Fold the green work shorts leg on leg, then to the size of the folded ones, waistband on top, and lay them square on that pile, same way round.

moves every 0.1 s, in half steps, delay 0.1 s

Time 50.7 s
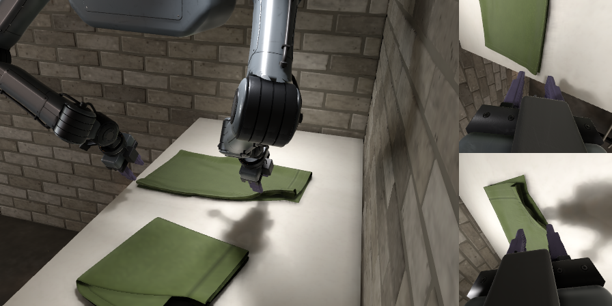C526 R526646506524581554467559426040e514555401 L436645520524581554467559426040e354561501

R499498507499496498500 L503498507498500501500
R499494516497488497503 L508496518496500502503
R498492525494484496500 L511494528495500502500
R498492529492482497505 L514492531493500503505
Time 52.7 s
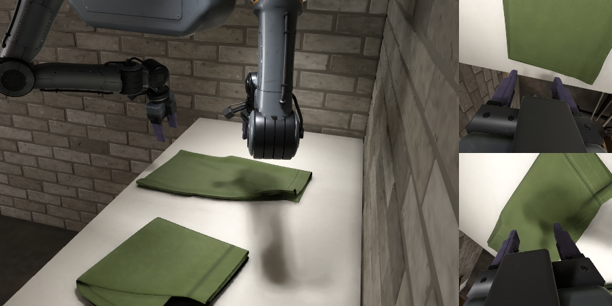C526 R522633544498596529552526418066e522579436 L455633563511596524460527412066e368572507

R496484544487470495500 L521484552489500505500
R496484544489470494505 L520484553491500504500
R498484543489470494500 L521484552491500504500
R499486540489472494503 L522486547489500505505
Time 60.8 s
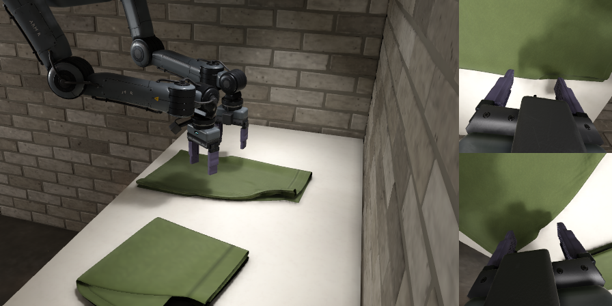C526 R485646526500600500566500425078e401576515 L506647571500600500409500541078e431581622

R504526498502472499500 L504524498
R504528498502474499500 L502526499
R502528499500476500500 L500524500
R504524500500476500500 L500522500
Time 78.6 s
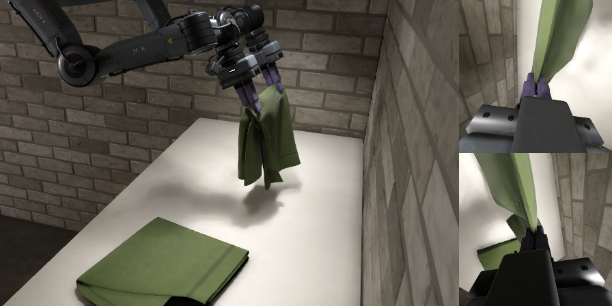C526 R519590498543588481581453465008e415564498 L538590543543589481419546535008e454571614

hold
hold
hold
hold
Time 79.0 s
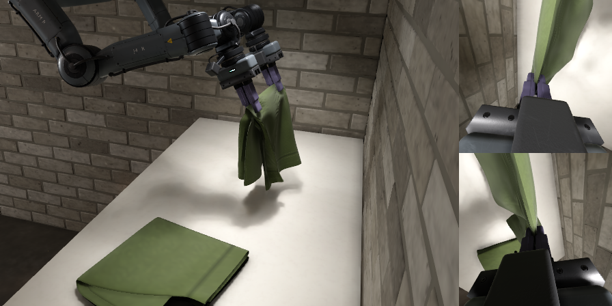C526 R519590498543588481581453465008e415564498 L538590543543589481419546535008e454571614

hold
B501497500
B504490498
B507480497
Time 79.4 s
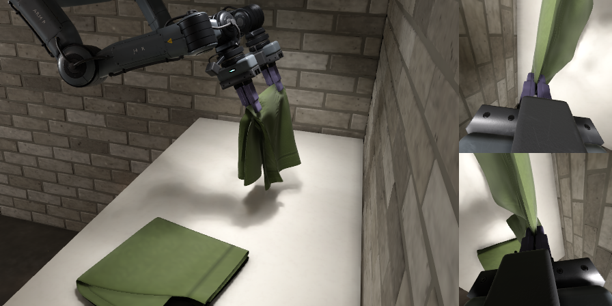C526 R519591498543588481581453465008e415564498 L538591543543589481419546535008e454571614

B510471495
B513462494
B515455493
B517448492
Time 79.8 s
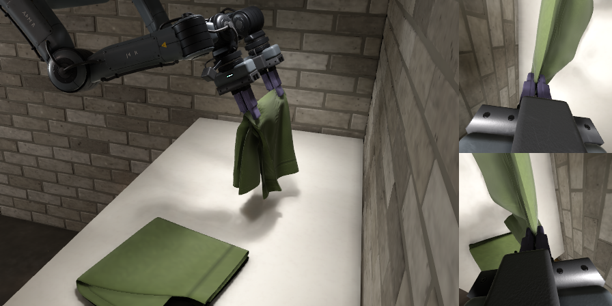C526 R517591483543588481581453464008e413564485 L537591529542589481419546536008e453571600

B519443491
B521440490
B522437490
B522436490
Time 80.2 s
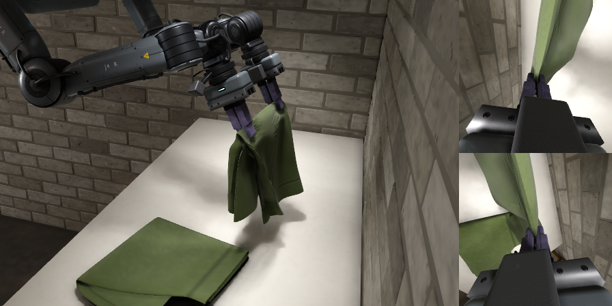C526 R512590454542588479580453462008e408564458 L533590498542589480420546538008e452571572

B521436490
B520438490
B520441490
B519446491
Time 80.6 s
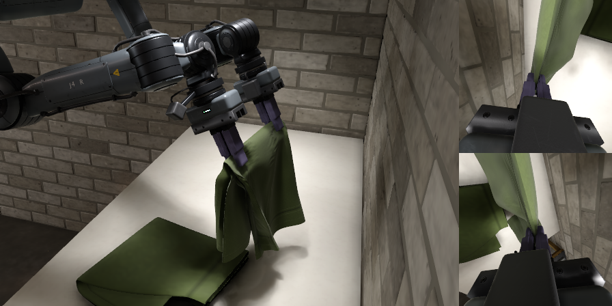C526 R505590420542588478578453460008e402564428 L528590464541589478421546541008e449571541

B517452492
B514458493
L501500502 B511465494
B509474496
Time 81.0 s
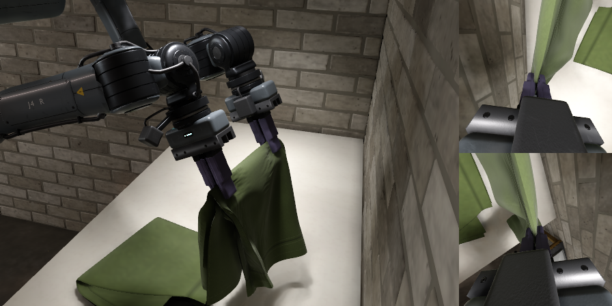C526 R499590394541588477577453458008e396564404 L523590437541589477422546543008e446571516

B506484498
B503493499
hold
hold
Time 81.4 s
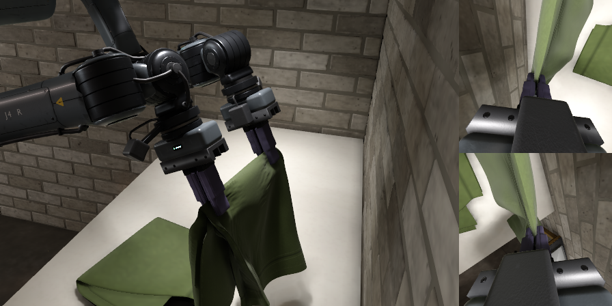C526 R497590384541588477577453457008e394564395 L521590427540589477423546543008e445571507

R500498500500500500500
hold
hold
hold
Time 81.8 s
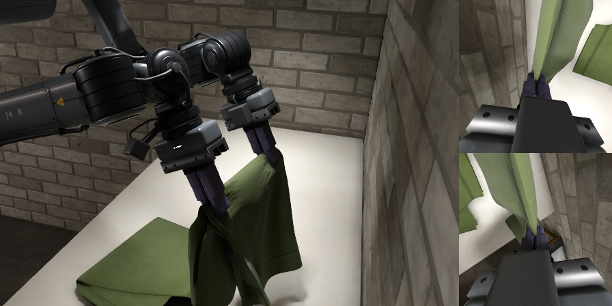C526 R497590385541588477577453457008e394564396 L521591428540589477423546543008e445571507

hold
hold
hold
hold
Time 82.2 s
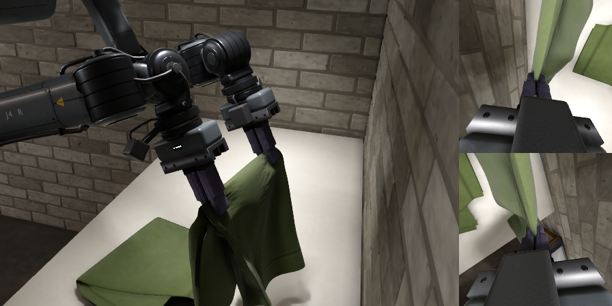C526 R497590385541588477577453457008e394564396 L521591428540589477423546543008e445571507

hold
hold
hold
hold
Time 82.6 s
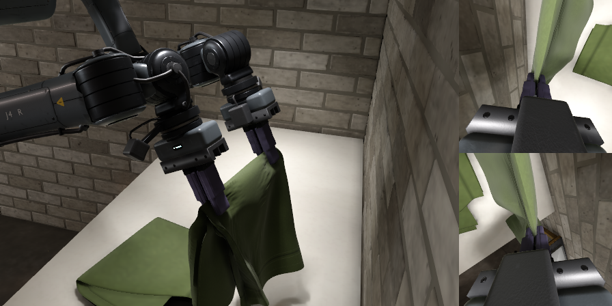C526 R497590385541588477577453457008e394564396 L521591428540589477423546543008e445571507

hold
hold
hold
hold
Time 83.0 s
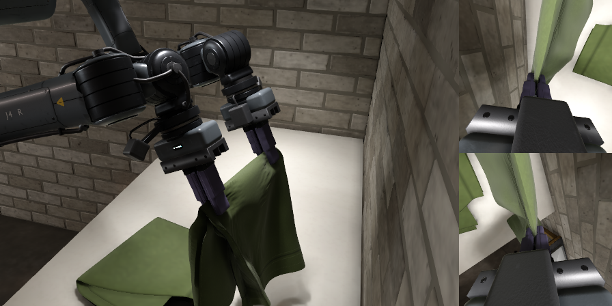C526 R497590385541588477577453457008e394564396 L521591428540589477423546543008e445571507

hold
hold
hold
hold
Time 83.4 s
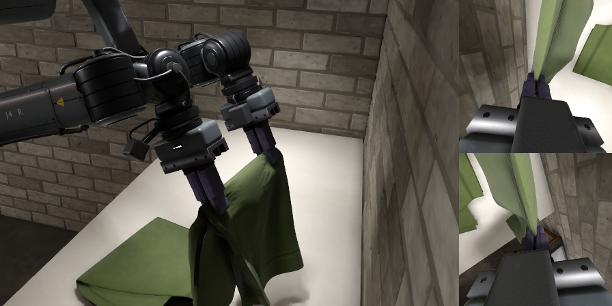C526 R497590385541588477577453457008e394564396 L521591428540589477423546543008e445571507

hold
hold
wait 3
R497502502498502501500 L497500502
R491504505495502503500 L491502505
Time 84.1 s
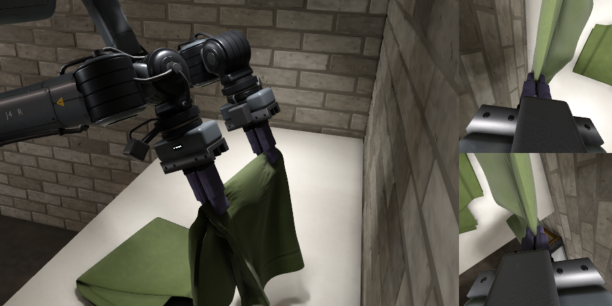C526 R497590385541588477577453457008e394564396 L521591428540589477423547543008e445571507

R488506507493504504500 L489506509
R486508508491506505500 L488508507
R486508508491506505500 L486510508
R483510507490506503500 L485510511
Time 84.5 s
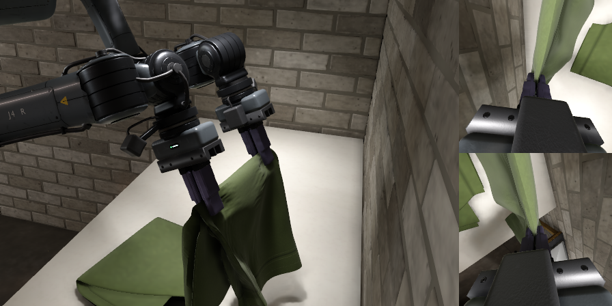C526 R494592386537588471577453457008e393564396 L519592429540589477423547543008e443572509

R483510510490506503500 L484510511
R483510510490506506500 L483510510
R484510509490506506500 L485510511
R485510506490506506500 L485510511
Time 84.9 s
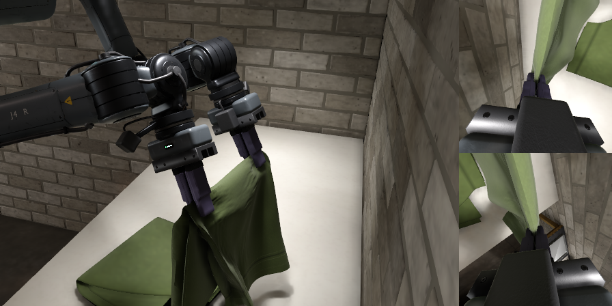C526 R491594388532587463577453457008e392565395 L515594431540589477423547543008e441574512

R485510506491506505500 L484510509
R486508508491506505500 L489508509
R488508507491506505500 L490506508
R491506505493504504500 L492506507
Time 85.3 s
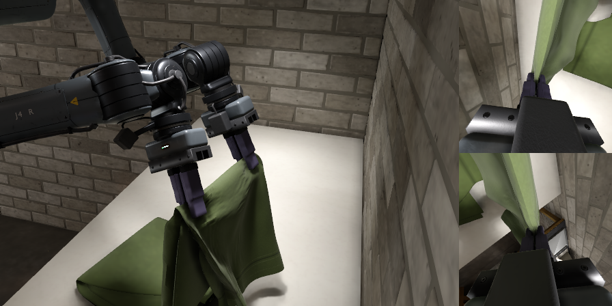C526 R487597390527586456577453457008e391565395 L512597433540589477423547543008e439576515

R494502501 L495502503
R497500499 L498500501
hold
hold
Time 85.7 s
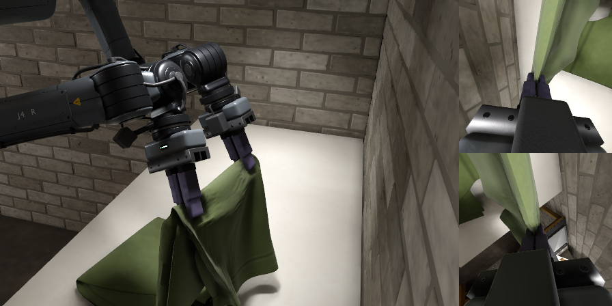C526 R486597391526585454577453457008e391566396 L511597434540589477423547543008e438576516

hold
hold
hold
hold
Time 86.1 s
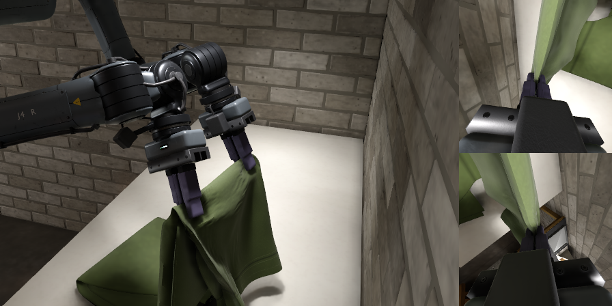C526 R486597391526585454577453457008e391566396 L511597434540589477423546543008e438576516

hold
hold
hold
hold
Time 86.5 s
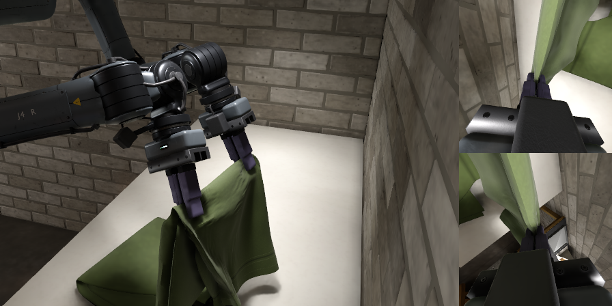C526 R486597391526585454577453457008e391566396 L511597434540589477423546543008e438576516

hold
hold
hold
hold
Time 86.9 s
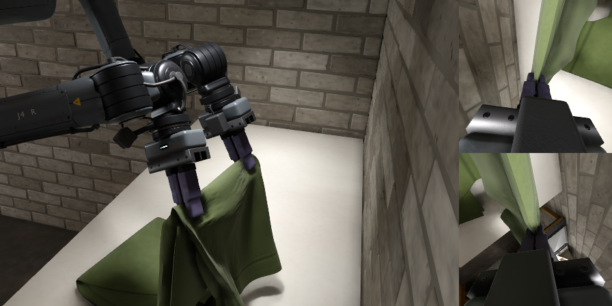C526 R486597391526585454577453457008e391566396 L511597434540589477423546543008e438576516

hold
hold
hold
R509504495497502499500 L509504495498500497500
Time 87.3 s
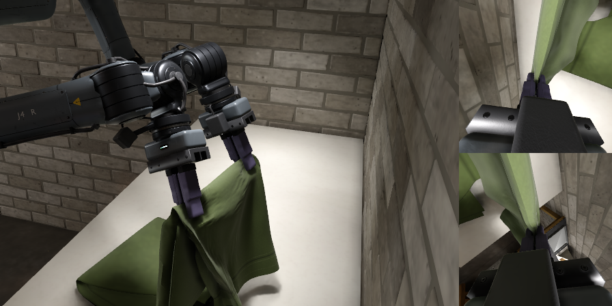C526 R486597391526585454577453457008e391566396 L511597434540589477423546543008e438576516

R516510491496502497500 L516508491
R519512489495500496500 L520512491497500495500
R516516489495500496500 L517514490496500493500
R511520491495502496500 L511518496498500492500
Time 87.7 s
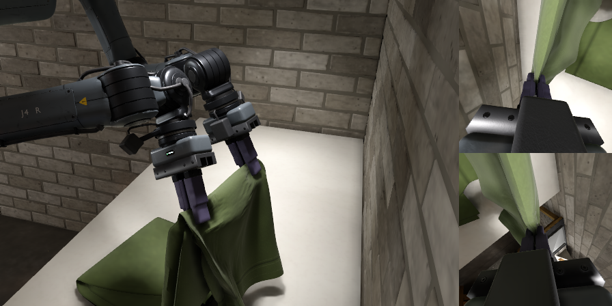C526 R490599389528583452576450458008e393563392 L514600432543587475424549542008e439576516

R504522495495502496500 L506520499499500494500
R497528499494502494500 L501526502497500495500
R494532501494502494500 L495532503496500493500
R490534503495502496500 L490534506496500493500
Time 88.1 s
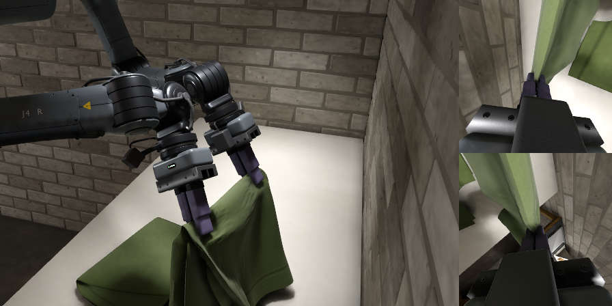C526 R490605388530580449573446459007e393560387 L515605431546585474426553541008e439576519

R488532507495500496500 L489532509497500495500
R484530509497500495500 L485530511497500495500
R481530511497500495500 L480530513496500493500
R476528514497500495500 L477526517496500493500
